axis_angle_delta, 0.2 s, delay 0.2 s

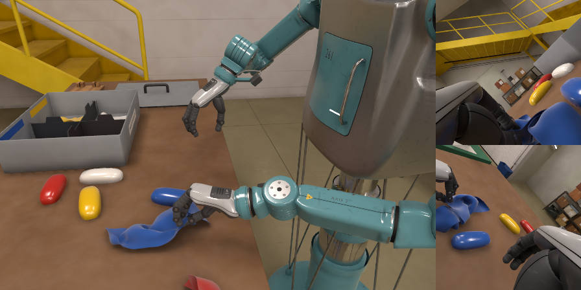R 408 -114 153, 0 0 -100, 97 25 0, 52, tips 15 13 124, 21 80 126, 4 80 125. L 489 119 52, 59 -17 -79, -76 22 -62, 0, tips 14 -39 125, 20 -50 125, 4 -49 125. Base. Camera 489 628 510, -13 -87 -48, -99 15 0

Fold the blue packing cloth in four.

right position: 0.0 0.0 0.0; thumb: 0.0 0.1 0.0; index: 0.0 0.0 0.0; middle: 0.0 0.0 0.0
left position: -0.3 1.6 3.3; rotation: 0.31 0.89 -0.33 5.4; gripper: 0.0; thumb: 0.3 -2.1 -0.9; index: 0.0 1.4 -0.6; middle: 0.1 0.5 -0.3
base: 0.0 0.0 0.0
